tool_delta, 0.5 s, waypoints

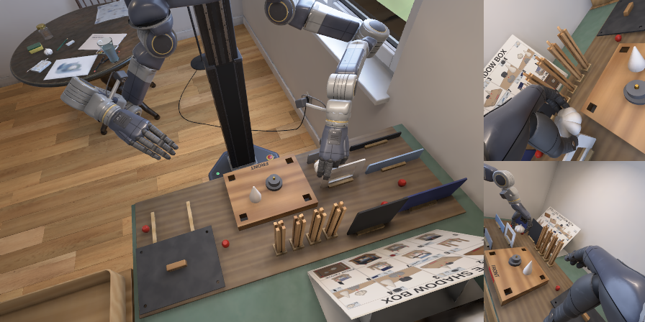R -290 552 482, 41 91 -2, 73 -34 -60, 96, tips 15 -12 123, 21 106 124, 4 106 125, -13 107 122, -28 104 102. L 167 695 467, 0 100 0, 23 -1 97, 47, tips 15 -16 124, 24 -78 125, 7 -78 125, -10 -43 56, -22 -42 51. Base. Camera 1708, -10 80 59, 99 12 0

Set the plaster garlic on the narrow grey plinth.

R500500500 L620484504500500476485t501480496i498512498m500510498r500500500l501501501 B500500500
